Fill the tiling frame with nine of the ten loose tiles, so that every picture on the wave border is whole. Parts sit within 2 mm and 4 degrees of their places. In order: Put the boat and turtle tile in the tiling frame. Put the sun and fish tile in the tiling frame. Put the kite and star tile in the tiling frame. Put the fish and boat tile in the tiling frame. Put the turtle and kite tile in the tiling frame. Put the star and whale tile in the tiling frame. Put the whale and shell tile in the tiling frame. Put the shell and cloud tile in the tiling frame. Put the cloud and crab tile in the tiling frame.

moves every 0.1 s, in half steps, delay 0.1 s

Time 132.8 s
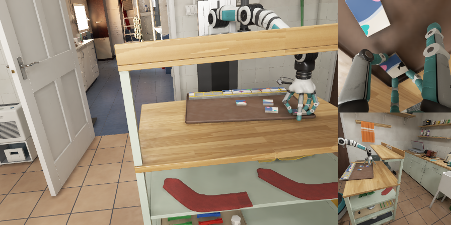C522 R637621514500600500599500484058t500463646i600468640m522530646r479530646l399467638e608520605

Rl492497493
Ri504498496l494498494
Ri504499496
Ri504499495
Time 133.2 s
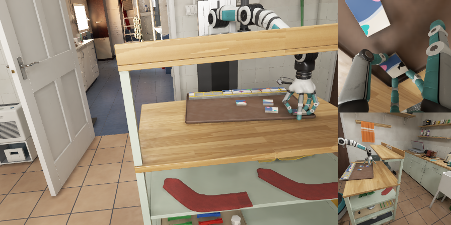C522 R637621514500600500599500484058t500463646i606465635m522530646r479530646l391465631e608520605

Ri505499495
hold
hold
hold
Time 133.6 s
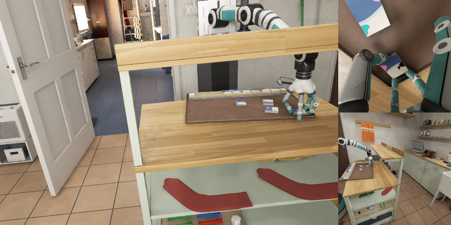C522 R637621514500600500599500484058t500463646i611464630m522530646r479530646l391465631e608520605

R497494503
R496486505
R489474509496504499500
R480464520494510498500
R465458538498518499500
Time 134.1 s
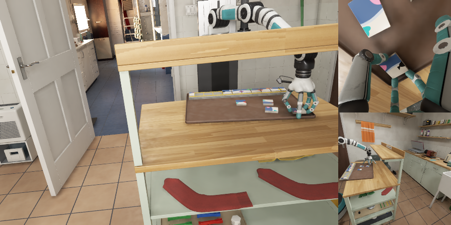C522 R637619515501600499599499483057t500463646i611464630m521530646r479530646l391465631e608515605

R449464554504528501500
R436476566506536502500
R425486575503540500500
R420492581500542500500
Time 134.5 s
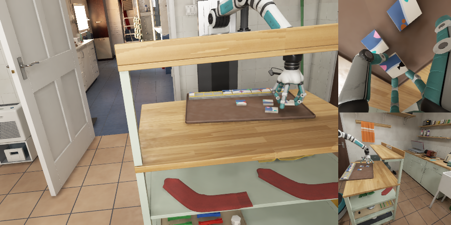C522 R627612525500600500593500464057t500463646i611464630m520530646r479530646l391465631e603494609

R420496584502544501500
R420498584502544501500
R420498584502544501500
R419498586503546500500
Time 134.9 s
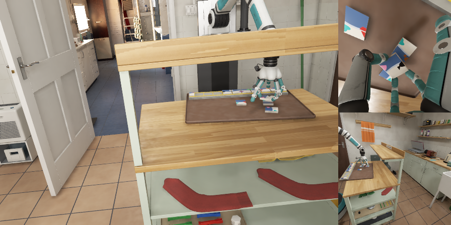C522 R607611545500600499574499433057t500463646i611464630m520530646r479530646l391465631e593474618

R420498584501546498500
R418498583500544500500
R418498583502544501500
R420498584502544501500
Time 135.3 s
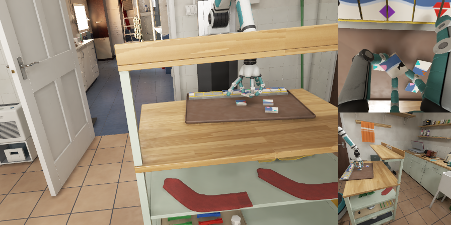C522 R590611564500600499547499411057t500463646i611464630m520530646r479530646l391465631e584465625

R420498584502544501500
R418498583500544500500
R421500580500544500500
R430506572502538501500
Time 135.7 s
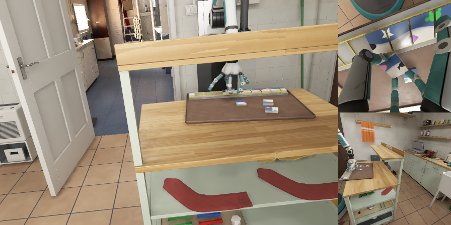C522 R575611579500600499518499402057t500463646i611464630m520530646r479530646l391465631e577460630

R442512561502532501500
R459512544500522500500
R474508528500514500500
R488504514
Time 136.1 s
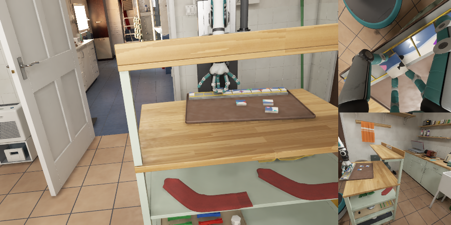C522 R562613593500600500494500400057t500463646i611464630m520530646r479530646l391465631e570457633

R496500507502502501500
R499498502
hold
hold
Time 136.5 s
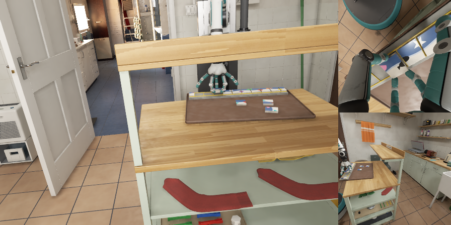C522 R561614594500600500491500400057t500463646i611464630m520530646r479530646l391465631e569458633

hold
R500506500
R498512499
R498512499
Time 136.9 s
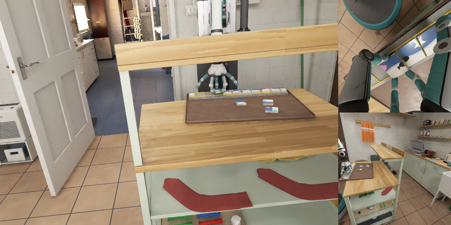C522 R561615594500600500491500400057t500463646i611464630m520530646r479530646l391465631e569458633

R497508500
R499504502
R499502502
hold
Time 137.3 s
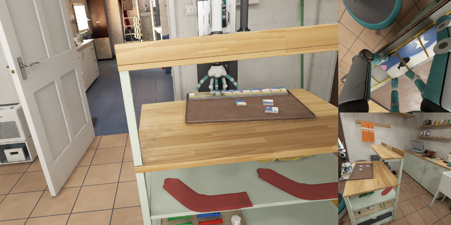C522 R560617594500600500491500400057t500463646i611464630m520530646r479530646l391465631e569460631

hold
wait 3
R499496502
R499494502
hold
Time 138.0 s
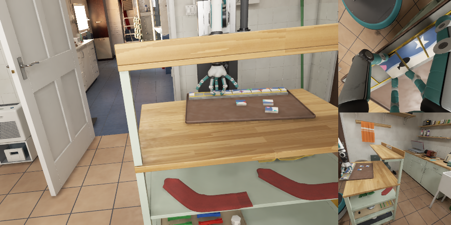C522 R560617594500600500491500400057t500463646i611464630m520530646r479530646l391465631e569460631

R500498503
R500500503
R500502503
hold
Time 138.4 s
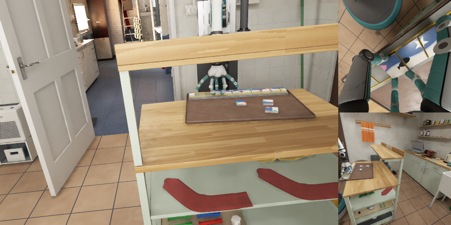C522 R560617594500600500491500400057t500463646i611464630m520530646r479530646l391465631e569460631

R499500502
hold
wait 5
R499502502t500510497m495492498r504492498l498499499
Rt500503499i500499500m499498499r501498499l499500500
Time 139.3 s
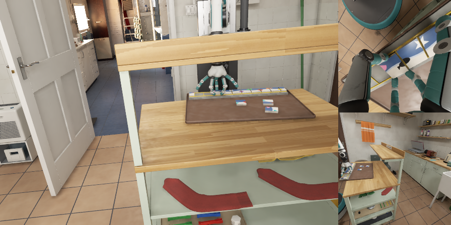C522 R560617594500600500491500400057t500463646i611464630m520530646r479530646l391465631e569460631

Rt500500499i500499500m500501500r500501500l501500501
Rt500500499i500501500m501501500r499501500
R499494502t500500499i500501500m501501500
R499484502r499501500
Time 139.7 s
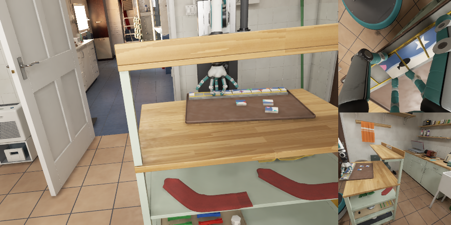C522 R560617594500600500491500400060t500461646i611464630m520531646r479531646l390464631e568460631

R500474503t500497500m503503500r497503500
R502470501500498500500t500492501i501499500m506506501r495506501l499500499
R505476494500494500500t500489501m508509501r493508501l498499499
R513486482500490500500r494507501l499500499
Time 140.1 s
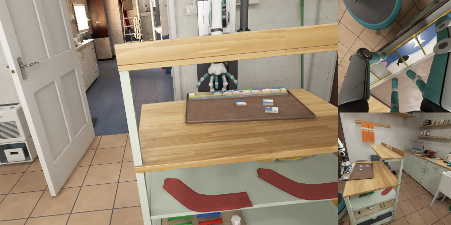C522 R561613594500600500491500400068t500457646i612464629m523534646r476534646l391464631e569457634

R528494464500480500500l499500500
R543498447500468500500i501500500m502502500l498500499
R556498429500458500500l499500499
R564498416498454499500l499500499
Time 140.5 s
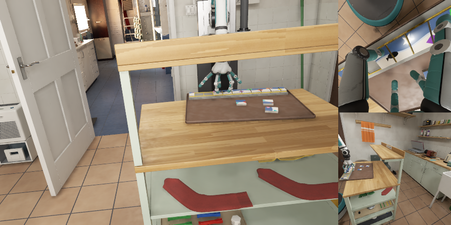C522 R566611586500600500507500400084t500450646i613463629m529541647r471540647l388464630e573458632

R568498411498450499500
R567498413500450500500i501499499
R567498413500450500500
R568498411498450499500
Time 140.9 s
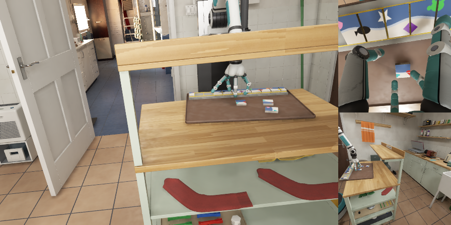C522 R581611566499600500542501409085t500449646i612464630m530541647r471541647l387464629e581465625

R568498411498450499500
R567500413498450499500
R567504413498450499500
R566508414498452499500
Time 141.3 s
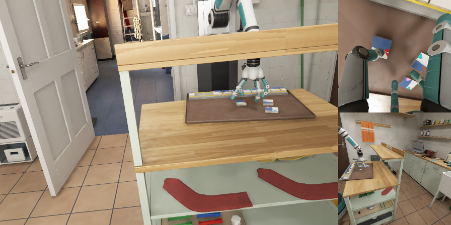C522 R596611547499600500573501432085t500449646i613463629m530541647r471541647l387464629e589475617

R557512425498458499500
R546514440498466499500
R534512458498476499500
R518508476498486499500
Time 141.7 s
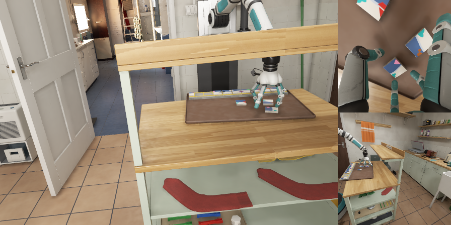C522 R609614530500600500591500459085t500449646i613463629m530541647r471541647l387464629e595489610

R506502490498494499500
hold
hold
hold
R499498502500500500500
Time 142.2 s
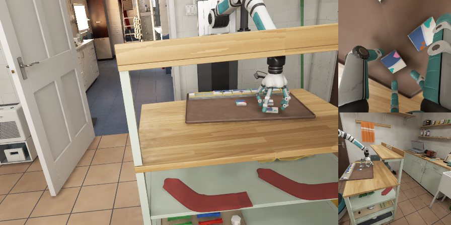C522 R612615526500600500594500465085t500449646i613463629m530541647r471541647l387464629e596494608

hold
hold
R497506503t500503500m498497500r502497500
R497516503t500507500m496494500r504494500
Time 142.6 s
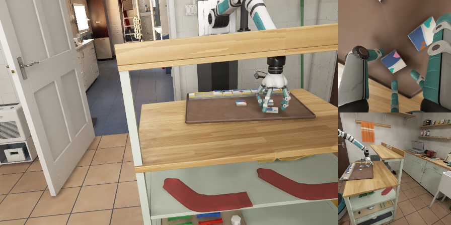C522 R612616526500600500594500465085t500450646i613463629m530541647r471541647l387464629e596494608

R499520502500502500500t500510500m494492500r506492500
R499518502t500511500m493491500r507491500
R497512503t500503499m498497499r502497499l501500501
R497506503t500511497i498501502m494491497r507491497l503501503
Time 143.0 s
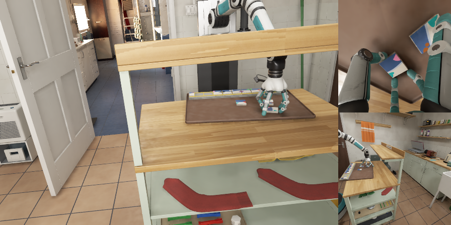C522 R612620526500600500593500464063t500461646i613463629m523532647r477532647l387464629e597497607

Rt500519493i494502505m490486494r510485494l505501505
Rt500523491i493503506m488483493r513482492l506502505
Rt500521491i494502505l506502505
Rt500520492i494502505m491484494r510484494l506502505
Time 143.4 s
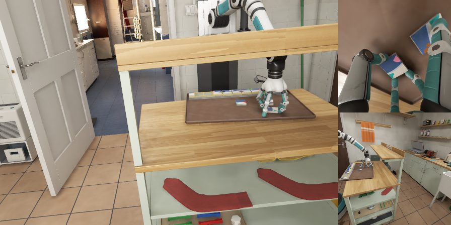C522 R612621526500600500593500464057t500464645i607465634m520530645r479530646l393465634e597497607

Rt500518493i494502505m492486495r509485494l506502505
Rt500517494i494502504m493487495r508486495l506502504
Rt500516494i495501503r507487495l505502504
Rt500515495m494488496l504501503
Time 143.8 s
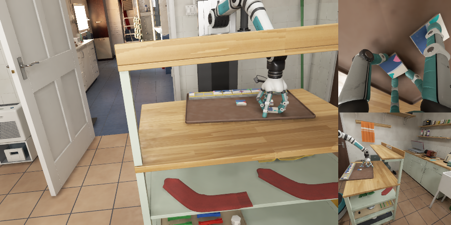C522 R612621526500600500593500464057t500463646i602467639m520530646r479530646l399467639e597497607

Ri494502504r506488496l505501503
Rt500514495i493502504m495489496l501500501
Ri507498495r506489496l493498495
Ri510497492l488496490
Ri511496491l488496490
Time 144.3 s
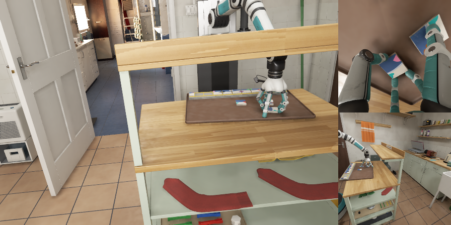C522 R612621526500600501593500464057t500463646i604466637m521530646r479530646l397466638e597497607

Ri505498496l491497492
Ri505498496l497499498
Rl501501501
Ri501500499l502501502
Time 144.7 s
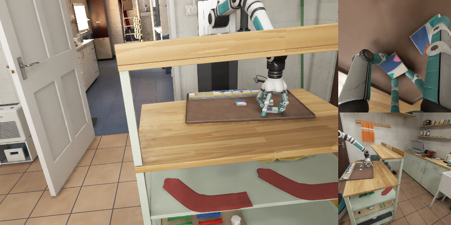C522 R612621526500600500593500464057t500463646i611464630m521530646r479530646l388463630e597497607

hold
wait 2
R499494502
R497488503
R492476509498504499500
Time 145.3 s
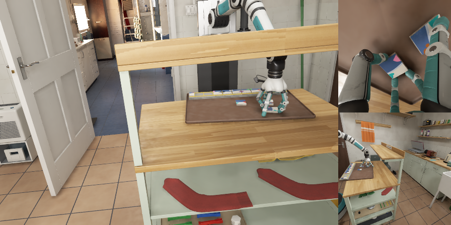C522 R612620526500600500593500464057t500463646i610464632m521530646r479530646l389464631e597496607

R482464518498510499500
R466460534500518500500
R451464551500526500500
R437474567500534500500
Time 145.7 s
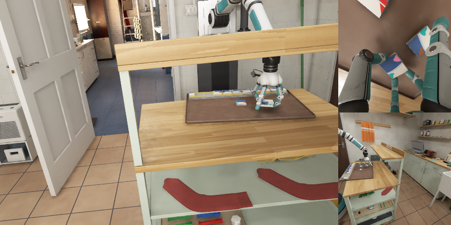C522 R607613531500600500589500455057t500463646i610464632m521530646r479530646l389464631e595489610

R428486578500540500500
R424494582502544501500
R425496581502544501500
R425498581500544500500
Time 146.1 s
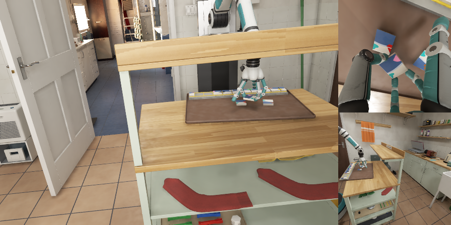C522 R592611548500600500571500430057t500463646i610464632m521530646r479530646l389464631e587475617

R424498582500544500500
R424498582501544498500
R423498581503542500500
R423498581502542501500
